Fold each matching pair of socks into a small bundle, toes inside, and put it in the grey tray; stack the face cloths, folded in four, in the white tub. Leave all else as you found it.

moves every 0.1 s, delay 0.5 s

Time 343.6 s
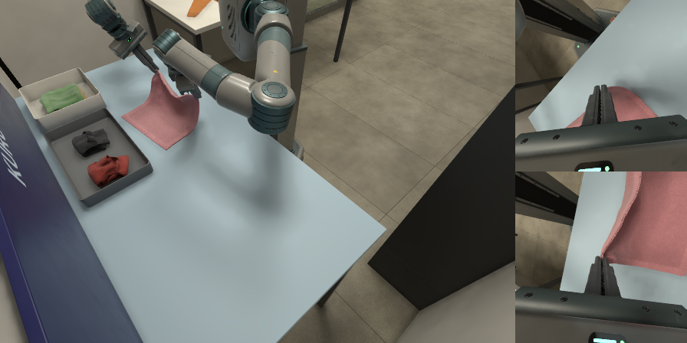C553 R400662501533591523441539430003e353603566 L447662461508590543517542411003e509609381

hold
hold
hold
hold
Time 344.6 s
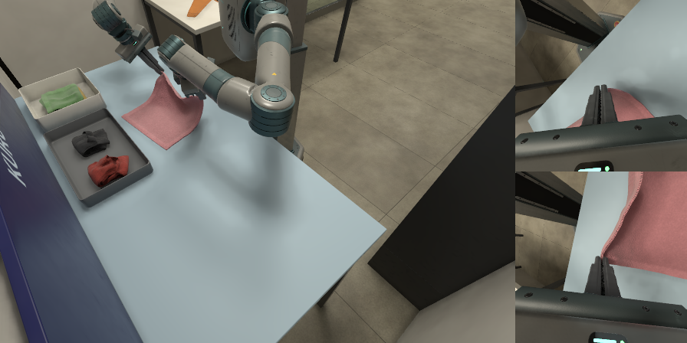C553 R403666504535590526442542431003e353606568 L450665464510589545519543412003e509611381

R478502475500498501500 L480502475e492499500
R478503475 L480502475e492500501
R479503476500499501500 L480503475e493498500
R479505476 L481506476499500500500e490501501
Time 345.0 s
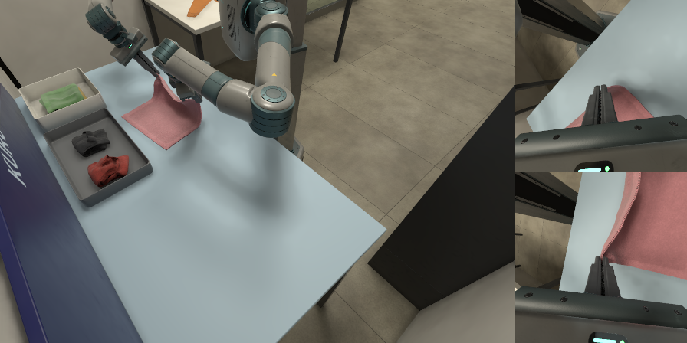C553 R399666499535590526442543430003e354607565 L446666460511588545519543412003e509611381

R479507477501500501500 L481508476e490505501
R479509476501500501500 L480509476499501499500e486506501
R480512477 L481511476e487507501
R481513478501499501500 L481512477e487507501
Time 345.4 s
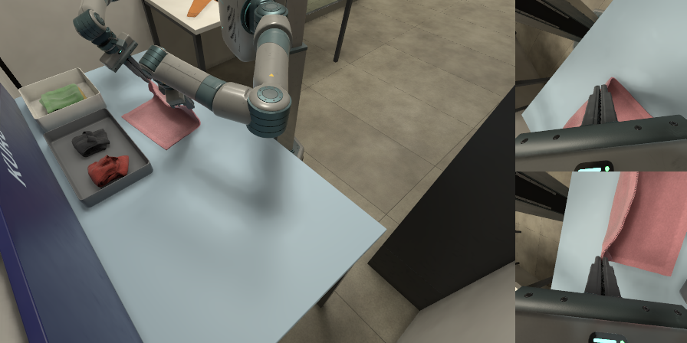C553 R392667491534590527443543430003e356606558 L440667452511589545519543412003e507611381

R482514480 L483513479500500499500e488505501
R484514481 L484514480
R485515483501500500500 L486515482
R487516485 L487516484
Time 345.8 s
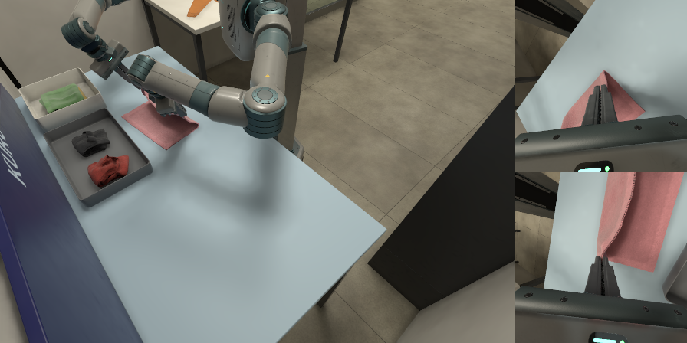C553 R385669483534590528443543430003e359606551 L434669444512589545519542411003e505612382

R488518486 L488518486500500500500
R489520487 L489519486
R489521488500500500500 L489521487500500499500
R489521489 L490521488
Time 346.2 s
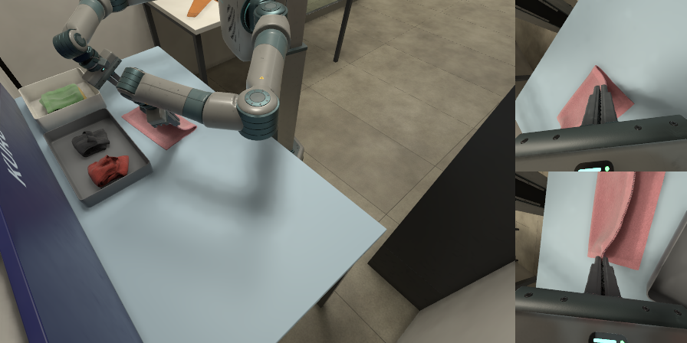C553 R380674477533590529444544430003e363609543 L429674437514588545519542411003e501614382

R491521490 L491521490
R492520491 L492519491500500500500
R493516493500500500500 L493516492
R495513495 L495513494
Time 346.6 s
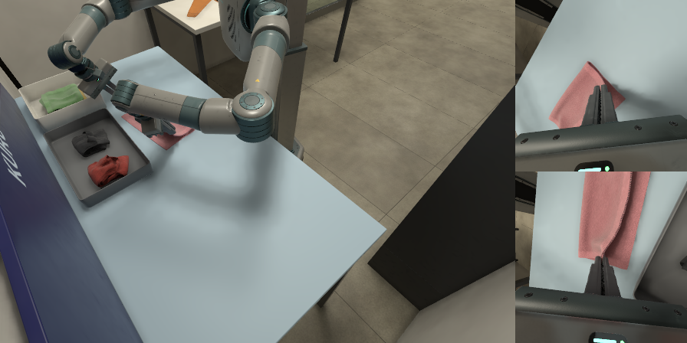C553 R376680472534589530444545431003e367612536 L425679432514588545519542411003e499616382

R497508497 L497508496
hold
hold
hold
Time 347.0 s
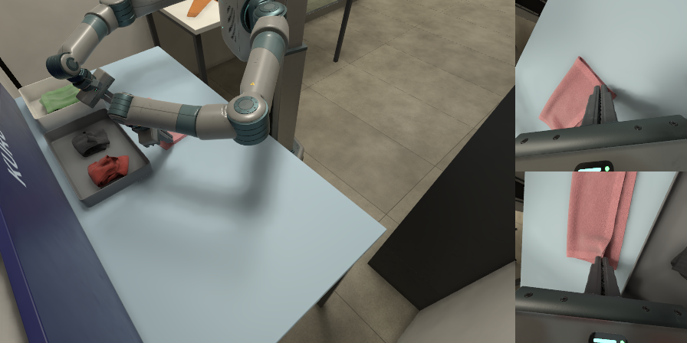C553 R372687468534589530444545431003e372618530 L422687428515588545519542412003e495620383

hold
R499500501498500502500 L499500500498500502500
R498500500495500504500 L498500499495500504500
R496500500493500506500 L498500498493500506500
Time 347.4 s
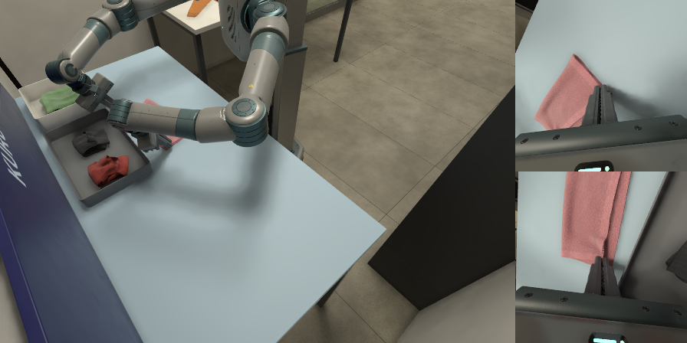C553 R371689467534589530444545431003e373619528 L421689427515588545519542412003e495621383

R496500500491500507510 L497500498492500507510
R497499500492500506506 L498499498493500506507
R498498500493500505504 L499498498494500505504
R499497499495500503500 L499497499495500504500
R499496499496500503504 L499496499496500503500e503494499
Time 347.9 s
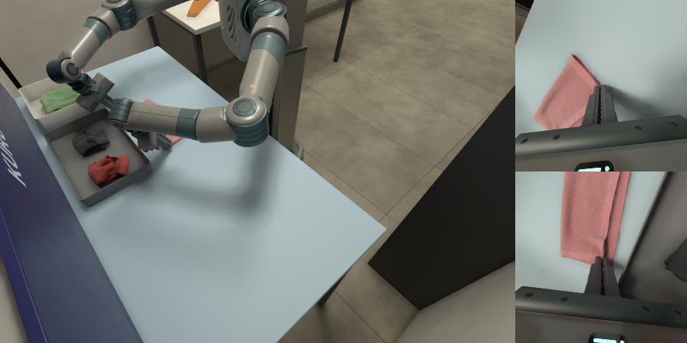C553 R371689466532590528443542430003e373619529 L420689426513589543518540410003e495621383

R499494499495500504500 L499494499495499504500
R498491499494500504500e493490510 L499491498495499504504
R497488500494500505500 L499488498494499505500
R498486499494500505505 L499486498494498504503
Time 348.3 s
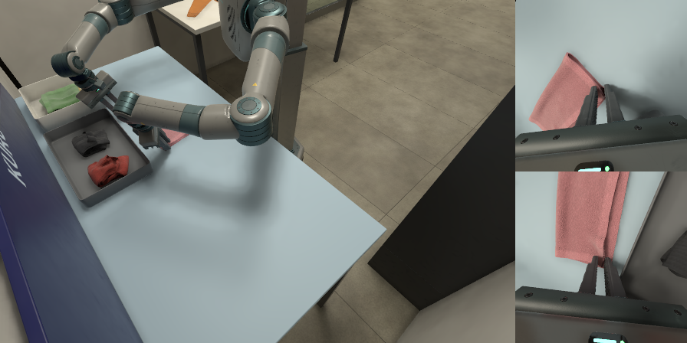C553 R370689466526594521440533427016e368617535 L420689425507593536516535408016e498620383

R500484499494500504500 L499484500494496503500
R502482500495500504503 L499482502494494502503
R503480501496500503500 L499480504495493501500
R504480501496500503503 L499479505495492500503
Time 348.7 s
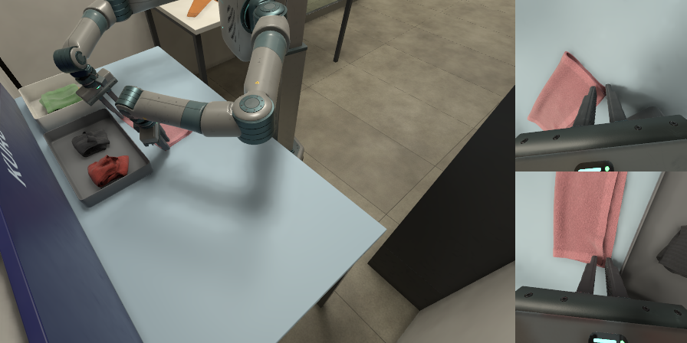C553 R369687465521596515439525425018e365614540 L419687424502595531515530406020e500617382

R504480502496500503500 L499479505495492500500
R504479501496500503503 L499479505495491500503
R505479501496500503500 L500479506495492500500
R505480501496500503500 L500480505496492500500
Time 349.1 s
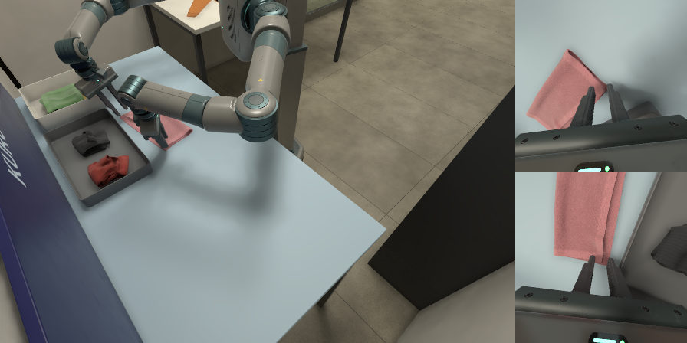C553 R369683465517598511438519424026e363611542 L419683424499597526518525405026e501615382

R504485501 L500485504497494500500
hold
hold
hold
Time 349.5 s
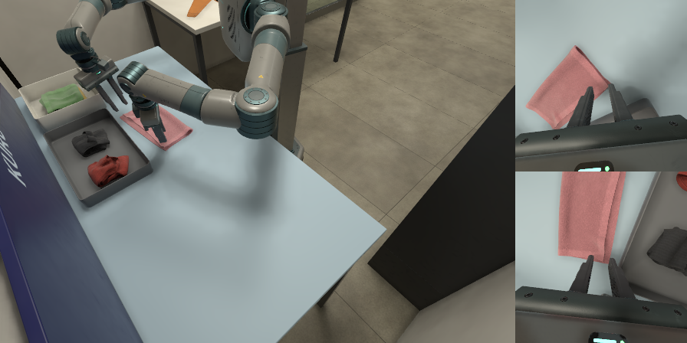C553 R370676465514599506438513423032e361607546 L418676426496598520528520406032e500612382

hold
hold
R505498503499504500503 L498498503500499499503
R509498505498508501504 L496498504500497498504
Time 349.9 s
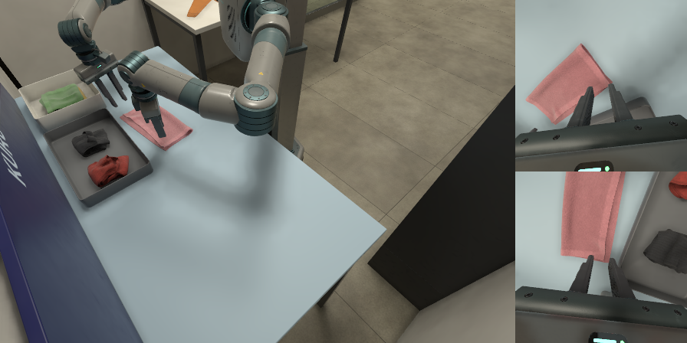C553 R371673465512599504437510423032e361605548 L418673426495598517532518407032e500611382

R513498507498512502500e495497512 L493498505500496498500
R516498509497515502503e494494514 L491498505500495497503
R519498511497518502500 L490498506500494497500
R522498511496520502500 L489498506500493497500
R524498512496521503500 L488497507500493497500
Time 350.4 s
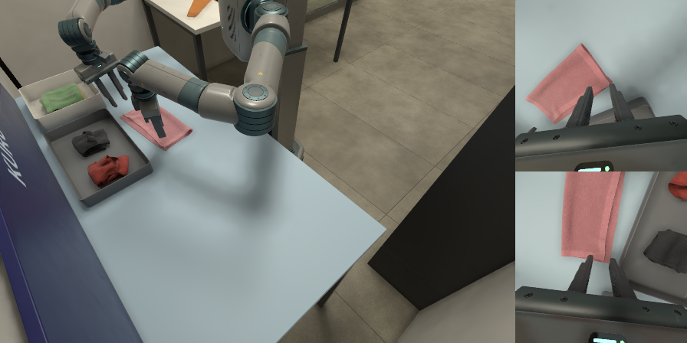C553 R371673465512599503436510424036e360605548 L418673426496598517533517407036e499610382

R525497512495523503504 L487497507500492496504
R526497513495524503500 L487497508500492496500e477495505
R526497513495525502500 L487497508500492496500
R526498512496525502500 L486497509500492496500
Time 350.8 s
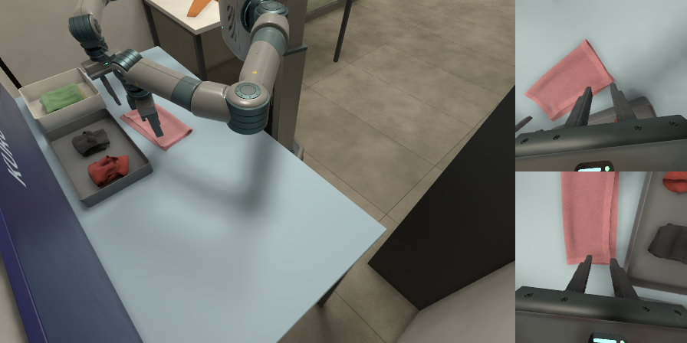C553 R376673467509600498425506435039e359603552 L415672428498599517539517409039e495610383

R526498511496525502505 L486497509500492496505
R524498510496525502500 L486498510500491496500
R523498509496525502500 L487498511500491496500
R522498507496524501500e502493497 L488498511500492496500
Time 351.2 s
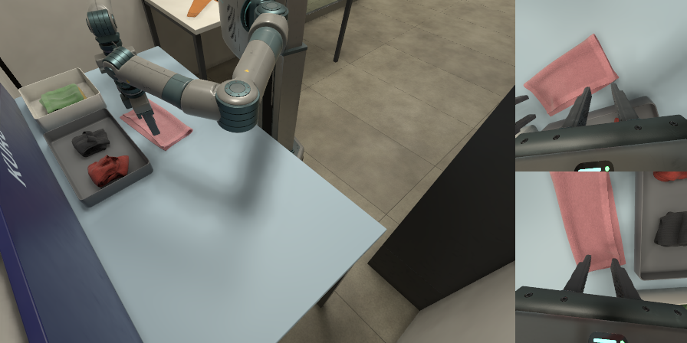C553 R384672470504600492411500455043e357601557 L411672429500599517547515413043e489609384

R520498505496524501500e503493494 L489498512500492496500
R519499502496523500500e505495490 L490499512500493496500
R519501500497524499503 L490501514500493496503
R519503497497524499500 L490503516500493495500
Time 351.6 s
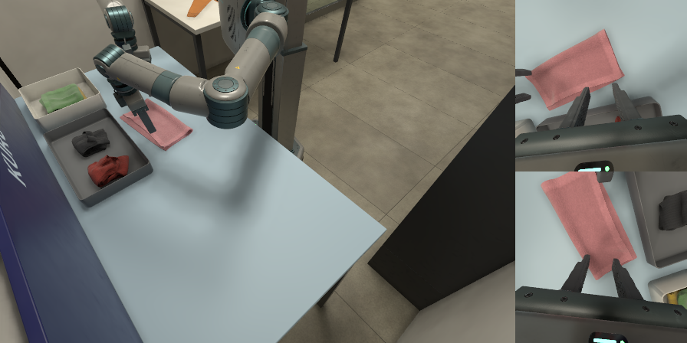C553 R392672474498599486402496483048e356598559 L406671432504598518556513418048e481608386

R520504495497525499500 L489504517499492495500
R521506493496526499500 L489506519499492495500
R522507492496527499500 L489507519499492495500
R522509491496526499500 L489509519499492495500
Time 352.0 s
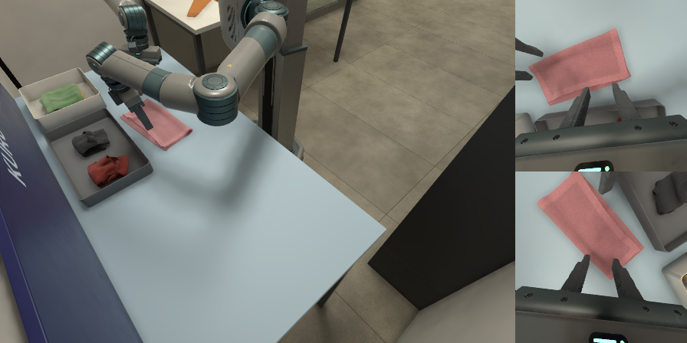C553 R397671474494598483400495505048e357596558 L403671435506598518562510422048e477607387

R520510490496524499500 L490510518499493495500
R518511491497522500500 L492511517499494496500
R516512492497519500500 L493511516499495496500e482504509
R513512494498515500500 L495512513499496497500e486503507
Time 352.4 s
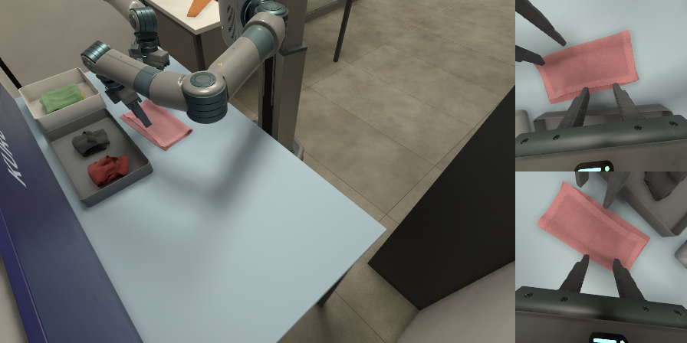C553 R403673472490598482405496532051e359596553 L400673440510598518569506427051e470608390

R510512496498510500500 L497512511500497498500
R506513498499506500500 L499514508500498499500
R502516499 L501515506
R500518499 L502518505
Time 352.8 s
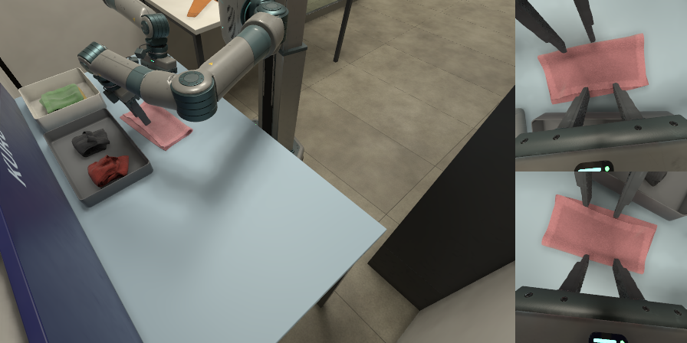C553 R410677469486597482418499557051e363599543 L396677446514597518574502433051e462610393

R498521498 L503520505
R498521498 L503521504
R498520498e500513499 L503520504
R498517498e500510499 L503516503
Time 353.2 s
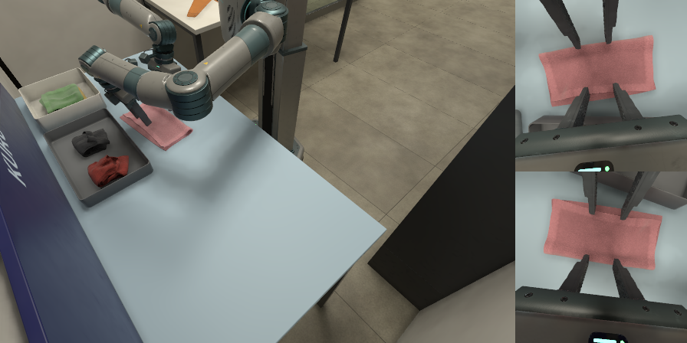C553 R412681468484597482423499564051e365602540 L396681448516597519576500435051e460611395

R498512499499500500497 L502512503
R500508500
L501504502500500500497
R500502501
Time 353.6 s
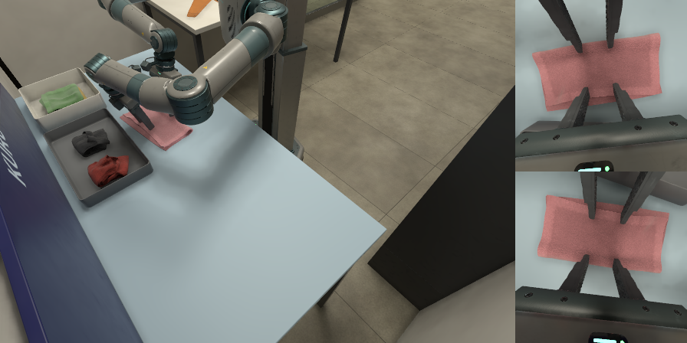C553 R411687467484597482423499564051e365606540 L396687449516597519576500435051e460614395

hold
L501501501500500500496
L500501501500500500508
R500502501500500500503
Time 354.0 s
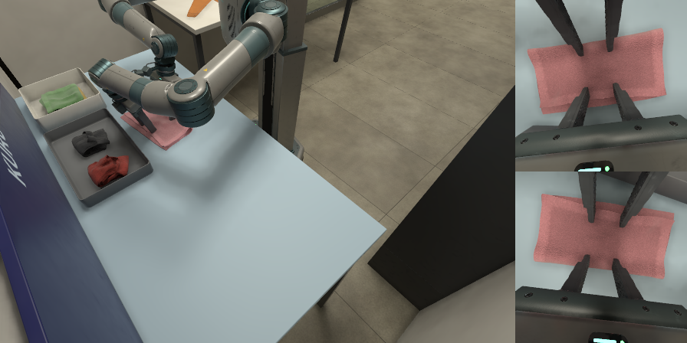C553 R411691466484597481423500564048e365608539 L397690450516597519576500435051e460616395

hold
hold
hold
R500502501500500500493 L501501501500500500495
hold
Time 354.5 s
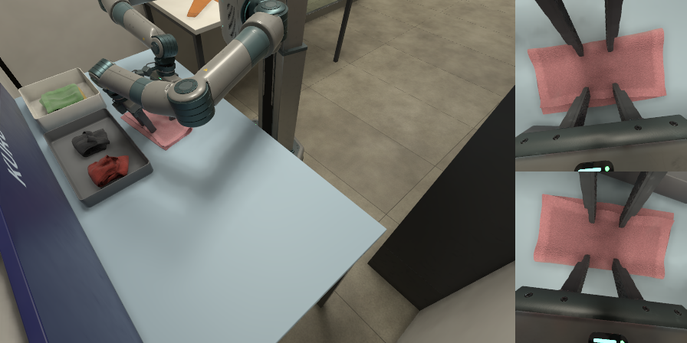C553 R411691466484597481424500564049e365608539 L397691450515597519576500435049e460616395

hold
hold
R500501501500500500495 L501501501500500500494
hold
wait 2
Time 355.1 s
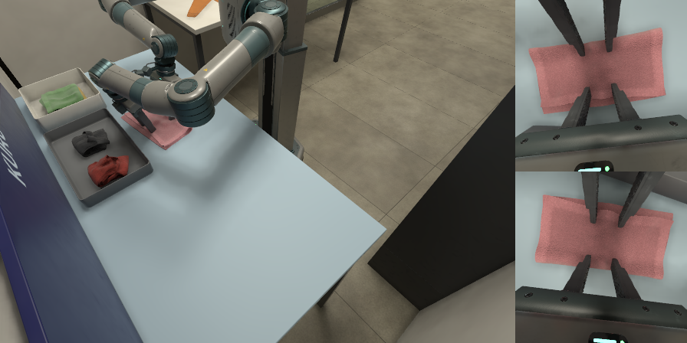C553 R411691466484597481424500564043e365608539 L397691450515597519576500435044e460616395

R500502501500500500495 L501501501500500500495
hold
hold
hold
R501502501500500499494 L501501501500500499495
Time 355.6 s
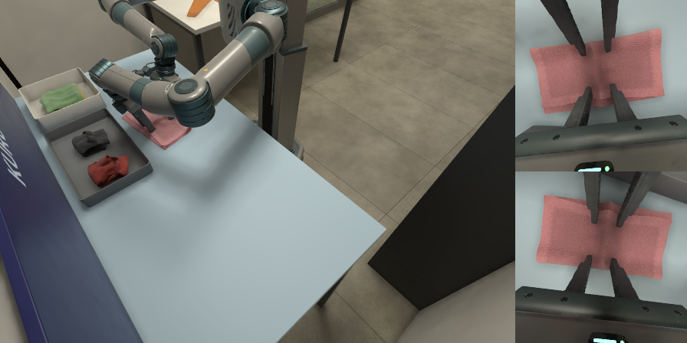C553 R411691466484597481424500565039e365608539 L397691450515597519576501435039e460616395

hold
hold
hold
R500502502500500500496 L500501501500500500495
hold
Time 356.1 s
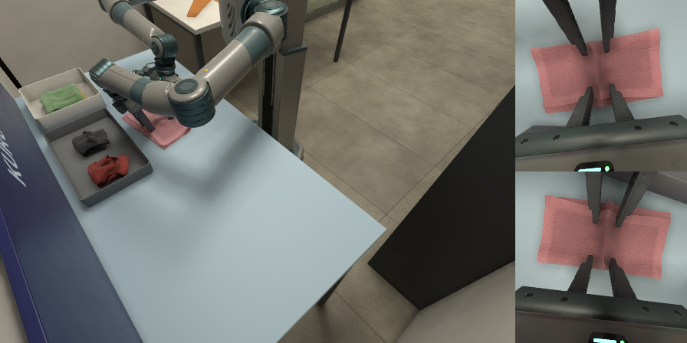C553 R411691466484597481424500565035e365608539 L397691450515597519576501435034e460616395

R500502502500500500493 L500501501500500500494
hold
R501502501500500500495 L501501501499500500494
hold
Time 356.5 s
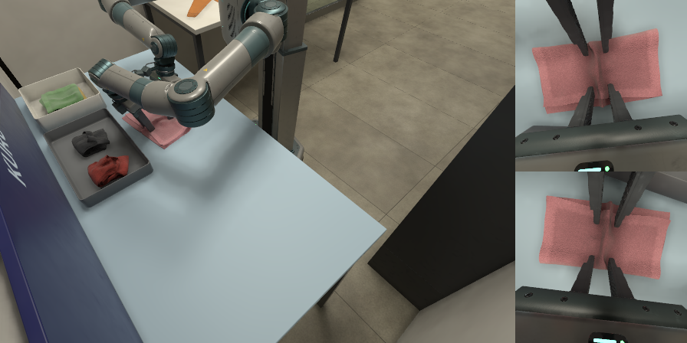C553 R411691466485597481424500565026e365608539 L397691450516597519576500435025e460616395

R501502501501499500492 L501501501499500500494
L501501501500500500500
hold
R500502502500500500493 L501501501500500500493
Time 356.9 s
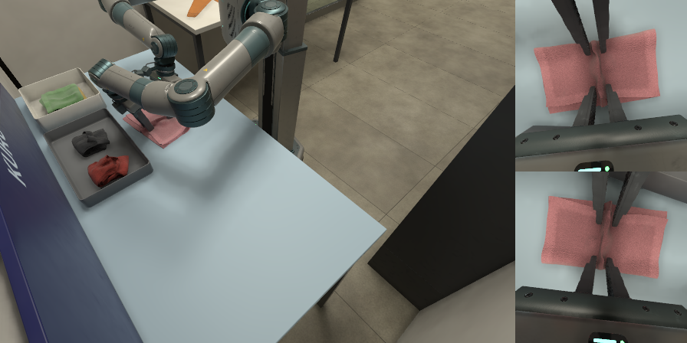C553 R411691466484597481424500565020e365608539 L397691450516597519576500435020e460616395

R500502502500500500493 L501501501500500500493
R500502502500500500494 L501501501500500500495
R500502502500500500494 L501501501500500500495
R500502501500500500494 L501501501500500499495
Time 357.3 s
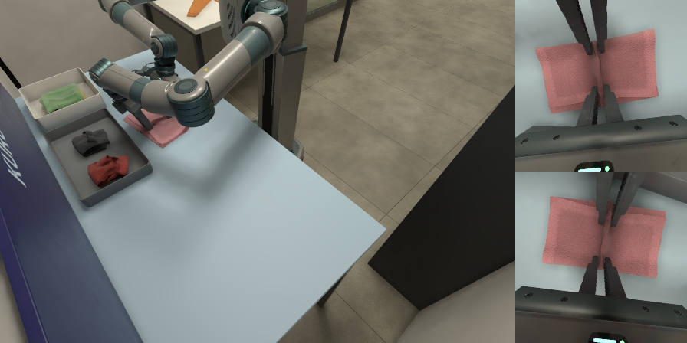C553 R411691466484597482423500564014e365608539 L397691450515597518576500435013e460616395

hold
hold
hold
hold
hold
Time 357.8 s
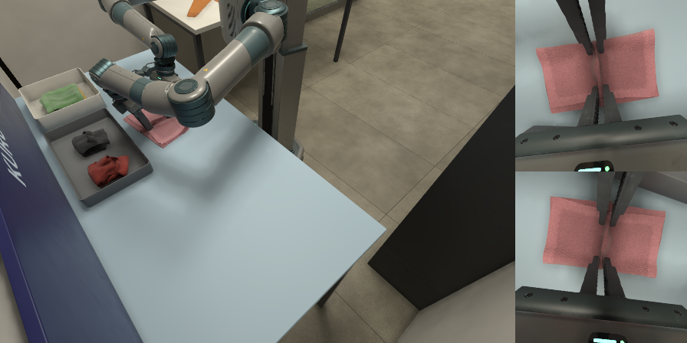C553 R411691466484597481423500564011e365608539 L397691450515597519576501435010e460616395

R500496502 L501495501
R501490502 L501489501500499500500
R500483502 L501482500
R501477502500499500500 L501476500
R501472502 L501471501
R501469502500499500500 L501469501
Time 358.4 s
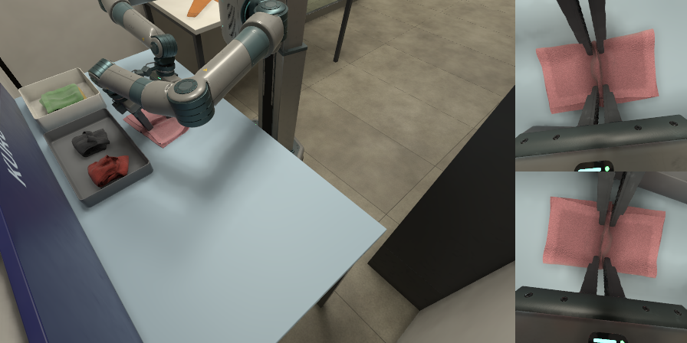C553 R411691466484597481424500564011e365608539 L397691450516597519576500435010e459616395

R500466502500499500500 L501467501499499500500
R500465502e500487503 L500465500e499481500
R500465502500499500500e501476505 L501464500500498500500e499480499
R501465502500498500500 L500464500500498500500
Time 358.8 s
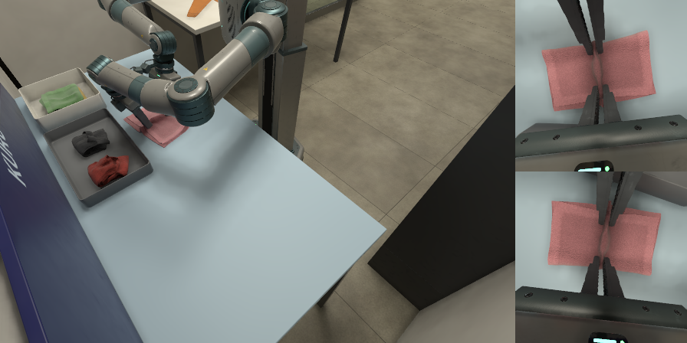C553 R411686466484597482423500564009e365605540 L397686449515597519577500436009e460614394

R501466502 L501466501
R501466502500498500500 L500467501500498500500
R498468503500497500500 L499468501500497500500
R496469504500496500500 L497469502500496500500
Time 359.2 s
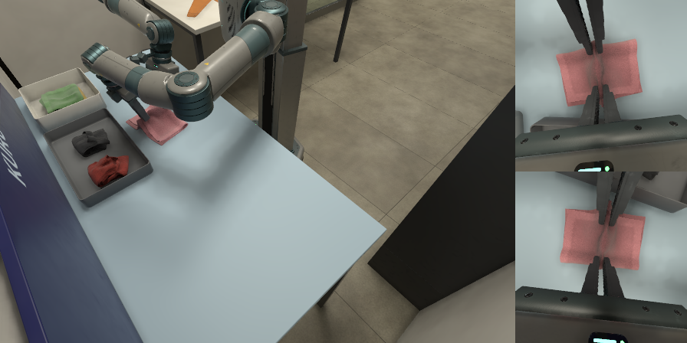C553 R411677466484597481423500564009e365600541 L397677449515597519577500436009e460610394

R491469506501494500500 L494468503500494500500
R487468508501491501500 L491467505500492501500
R481467511501489501500 L488467507500489502500e495482505
R477467513501487502500 L485467508501487502500e494481506
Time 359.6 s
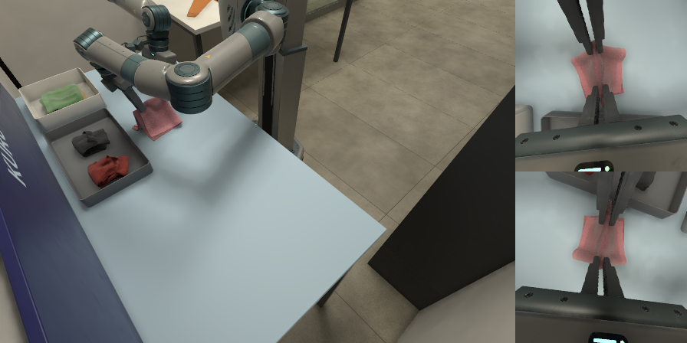C553 R411666466485597481422500562009e365591543 L397666449515597519578501438009e461603394

R473468514501486502500 L483468509501486502500
R470470515501485502500 L481470510501485502500
R468473516501484503500 L480473510501484503500
R467476516501483503500 L478475511501483503500
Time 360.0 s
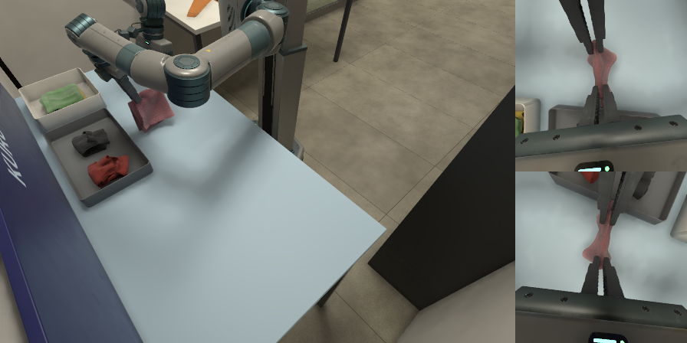C553 R408656468485597481418499557009e364586547 L395656450513597521582501443009e460598395

R467480517501483503500 L478479511501483503500
R466483516501484503500 L478483511501483503500
R465487516501485503500 L477488511501484503500
R466491515501485503500 L477491511501485503500
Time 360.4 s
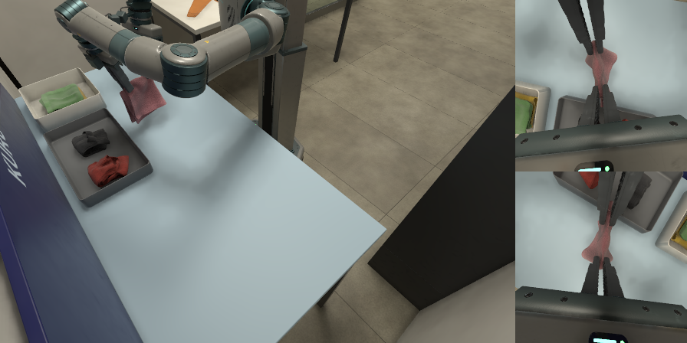C553 R399647472487597479410497544009e360582557 L390647452508597523590503456009e458593397

R476495511 L483494508501489502500
R486497507 L490496505500493502500
R495498503501497501500
hold
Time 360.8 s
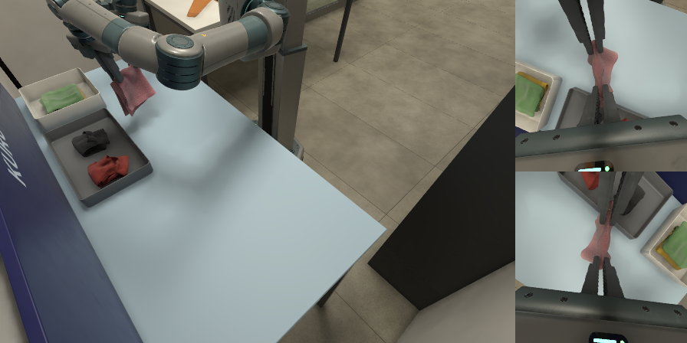C553 R389641476488597478404494528009e357582567 L383641455501597525596506472008e456590399

R501499501
hold
hold
hold
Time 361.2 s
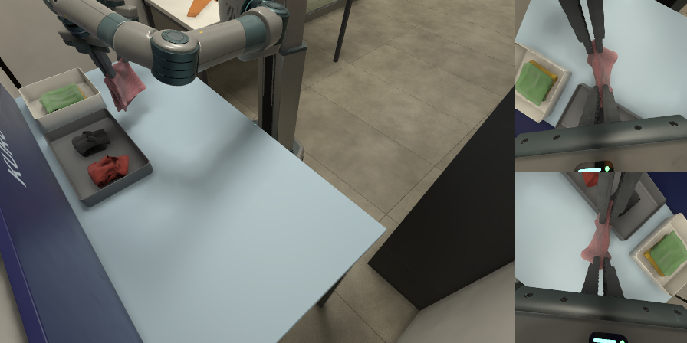C553 R382639479488597477402492517009e355583571 L378639457497597526598508483008e454589400

L501500501
hold
hold
hold
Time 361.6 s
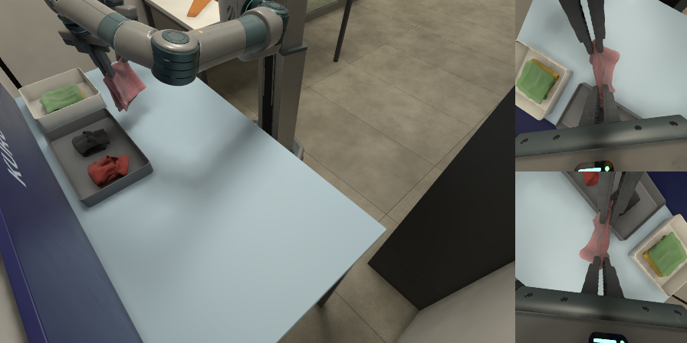C553 R381639479488597478402491516009e356583571 L377639457495597525598509484008e454589400

R488498506500495501500e497502511 L491498505500495501500
R474496510500490502500e495504520 L481496509500490502500e489494509
R461495514500485503500 L472495513500485503500
R454495516500483503500 L467495516500482503500
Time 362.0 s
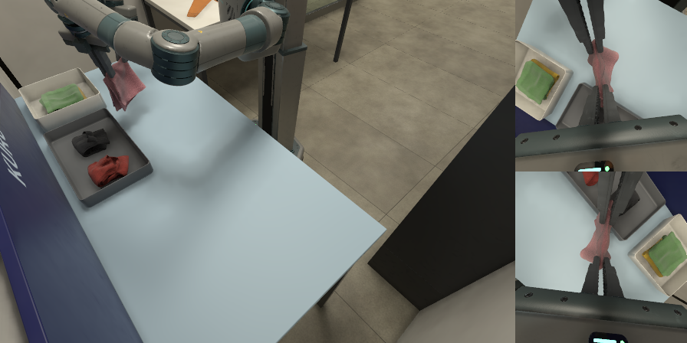C553 R381639479488597478402491516009e356583571 L378639457495597525598509484008e454589400

R452495517499482504500 L465495517500481504500
R450495516499482504500 L464495516499481504500
R449495515499482505500 L463495516499482505500
R449496515499482505500 L462495516499482505500
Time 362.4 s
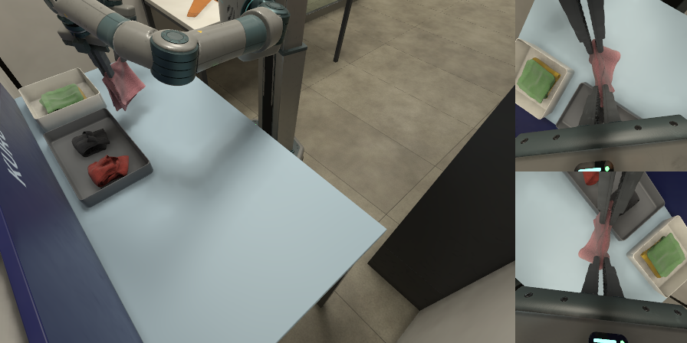C553 R379639480488597478401491513009e355583573 L376639458494597525599509487008e453589401

R448497514499482505500 L462496516499482505500
R448497513499482505500 L462497515499482505500e476492524
R450497512499483504500 L462497514499483504500e477492525
R451497510499484504500 L463497513499484504500
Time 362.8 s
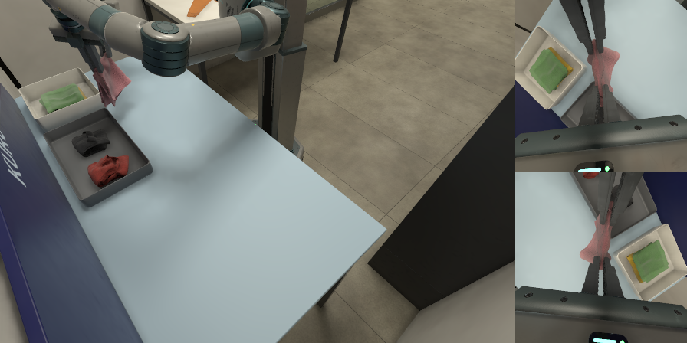C553 R364638484489596475401488494009e353586583 L365638463487596523599512506008e448586406

R454498508499486504500e499505508 L464497511499485505500
R455498506499487505500e499505504 L466497509499486505500
R457499504499488505500e499505499 L467498507499488505500
R458499502498488505500e499506497 L467500505498489504500
